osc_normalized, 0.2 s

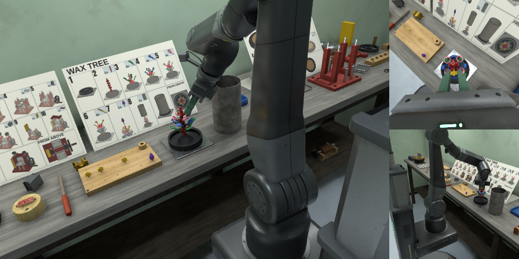R 465 8 137, 36 38 -85, 72 -69 0, 17. Base. Camera -280 338 584, 76 -35 -54, -47 -88 -10

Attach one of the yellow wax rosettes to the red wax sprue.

[0.000, 0.000, 0.000, 0.000, 0.000, 0.000, 0.42, 0.000, 0.000, 0.000]
